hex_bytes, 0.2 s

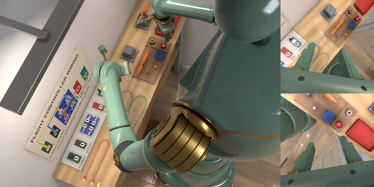R 11 1214 715, 1 100 -1, -43 1 90, 54. L -168 1148 527, 6 88 47, 99 -13 11, 50. Base. Camera 1427, -7 94 34, 100 7 0

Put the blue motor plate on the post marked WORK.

8277FF8797E57FD63683584C7AB84F76E8A994C8C7800800800
